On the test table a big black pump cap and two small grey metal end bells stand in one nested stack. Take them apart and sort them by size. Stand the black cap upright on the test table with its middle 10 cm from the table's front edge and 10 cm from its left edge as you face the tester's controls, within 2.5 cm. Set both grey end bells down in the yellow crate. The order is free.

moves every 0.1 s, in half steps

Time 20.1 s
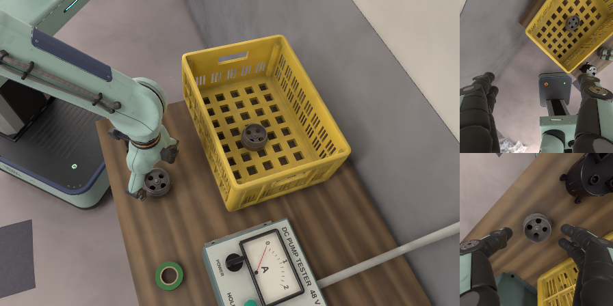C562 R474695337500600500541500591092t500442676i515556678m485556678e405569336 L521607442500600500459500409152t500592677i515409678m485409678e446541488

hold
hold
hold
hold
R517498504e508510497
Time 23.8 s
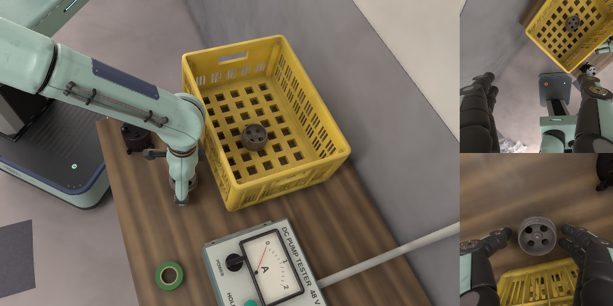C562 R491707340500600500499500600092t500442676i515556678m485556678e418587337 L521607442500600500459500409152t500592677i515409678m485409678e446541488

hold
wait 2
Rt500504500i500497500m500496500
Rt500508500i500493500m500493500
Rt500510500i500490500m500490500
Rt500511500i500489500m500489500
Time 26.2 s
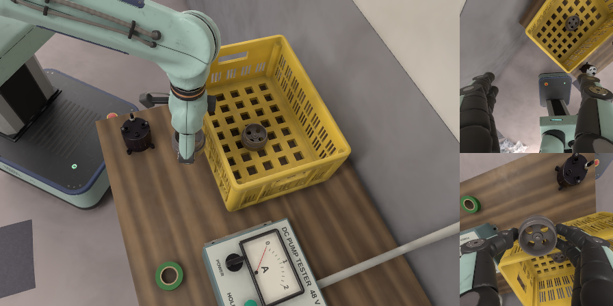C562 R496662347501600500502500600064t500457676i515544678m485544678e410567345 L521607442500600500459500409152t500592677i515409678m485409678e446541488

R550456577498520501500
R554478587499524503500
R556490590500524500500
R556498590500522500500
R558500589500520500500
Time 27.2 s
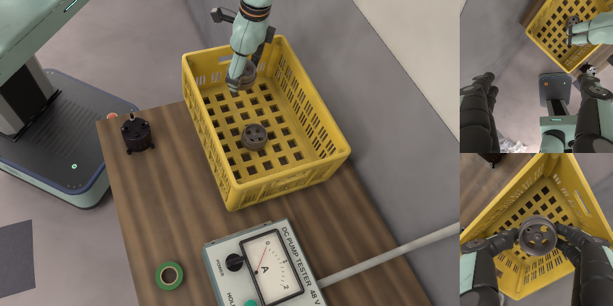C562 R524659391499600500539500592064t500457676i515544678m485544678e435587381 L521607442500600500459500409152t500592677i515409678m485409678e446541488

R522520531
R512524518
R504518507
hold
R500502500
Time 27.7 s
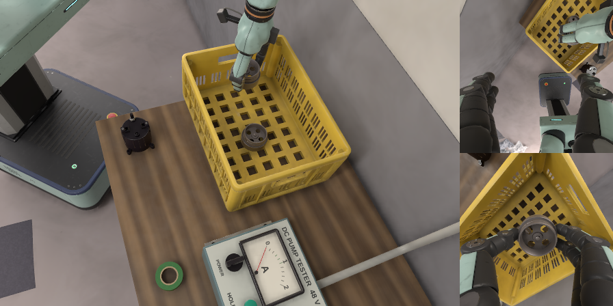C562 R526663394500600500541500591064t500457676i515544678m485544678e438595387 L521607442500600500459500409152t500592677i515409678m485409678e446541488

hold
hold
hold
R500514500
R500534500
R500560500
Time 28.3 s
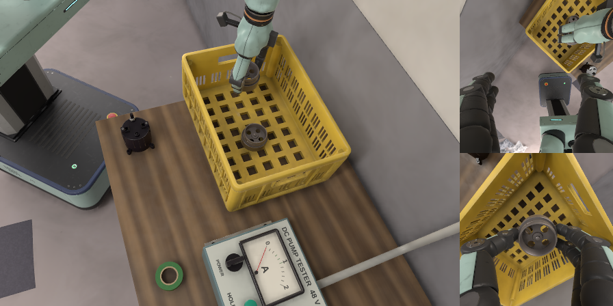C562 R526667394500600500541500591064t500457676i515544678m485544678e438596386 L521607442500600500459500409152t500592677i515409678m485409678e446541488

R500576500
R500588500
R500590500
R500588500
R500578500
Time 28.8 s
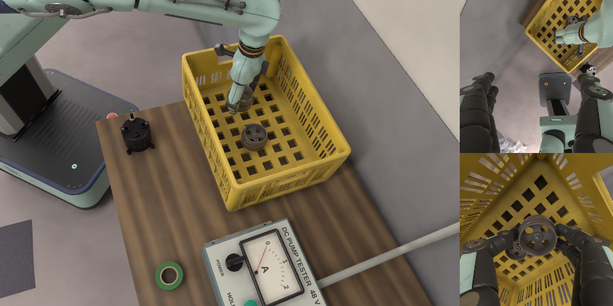C562 R526690394499600500541500591064t500457676i515544678m485544678e440604384 L521607442500600500459500409152t500592677i515409678m485409678e446541488

R500566500
R500554500
R500540500
R500528500
R500516500
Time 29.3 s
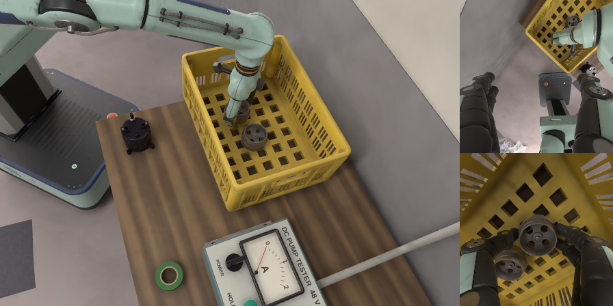C562 R526704394499600500541500591064t500457676i515544678m485544678e441612384 L521607442500600500459500409152t500592677i515409678m485409678e446541488

R502506499
hold
R500500500
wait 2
Rt500516497i500486498m500486498
R500502500t500499500i500499500m500499500
Ri500501500m500501500
R500500500
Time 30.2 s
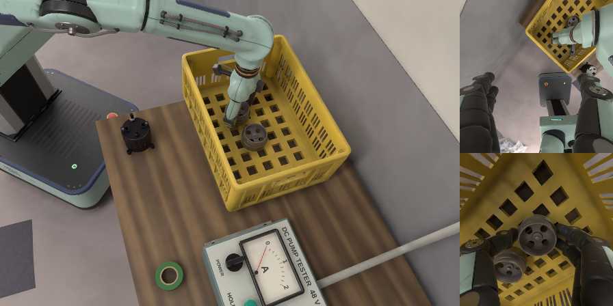C562 R527705394500600500541500591069t500454676i515546678m485546678e441613384 L521607442500600500459500409152t500592677i515409678m485409678e446541488

Rt500501500i500501500m500501500
R500496500t500499500i500501500m500501500
R498480501t500496500i500505500m500505500
R500460500t500490500i500509500m500509500
R500432500t500488500i500511500m500511500
R498414501t500492500i500507500m500507500e488452493
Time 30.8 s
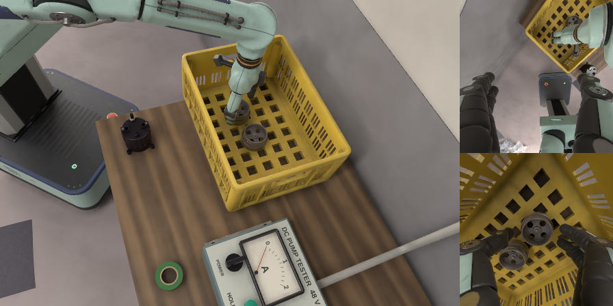C562 R527694394500600500541500591089t500444676i515555678m485555678e441607384 L521607442500600500459500409152t500592677i515409678m485409678e446541488

R500400500i500503500m500503500
R499398498
R499396498
R496396501
R487398499
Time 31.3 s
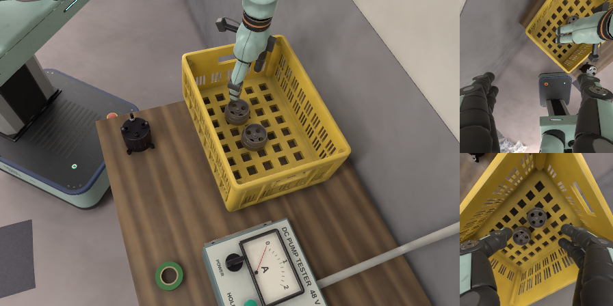C562 R526666394500600500541500591092t500442676i515557678m485556678e438595385 L521607442500600500459500409152t500592677i515409678m485409678e446541488

R474406500
R460424500
R451444498
R456460498
R467472497
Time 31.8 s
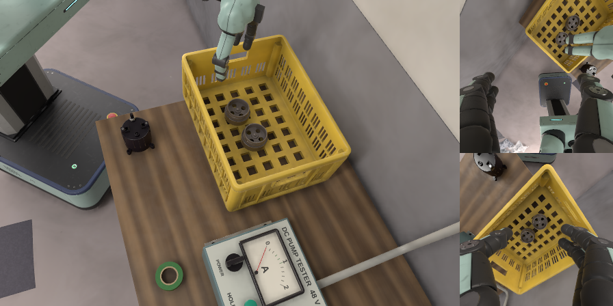C562 R516649394500600500541500591092t500442676i515557678m485556678e429575380 L521607442500600500459500409152t500592677i515409678m485409678e446541488

R481484500
R493492500
hold
hold
hold
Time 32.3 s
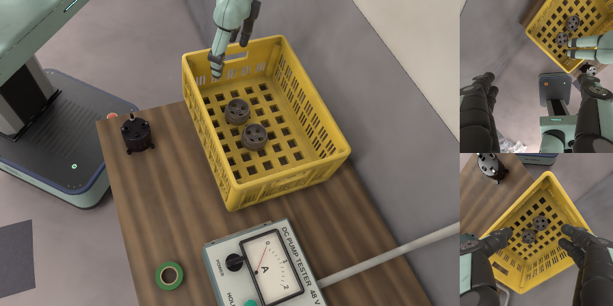C562 R514647394500600500541500591092t500442676i515557678m485556678e427572379 L521607442500600500459500409152t500592677i515409678m485409678e446541488

hold
hold
hold
hold
hold
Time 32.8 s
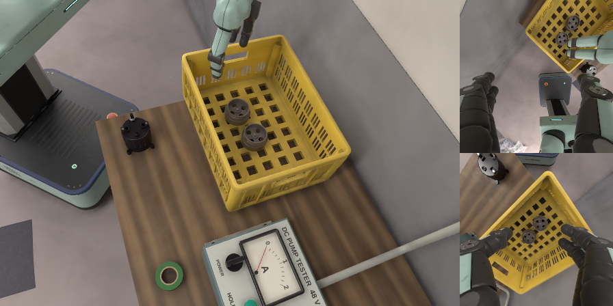C562 R514648394500600500541500591092t500442676i515557678m485556678e427572379 L521607442500600500459500409152t500592677i515409678m485409678e446541488

done
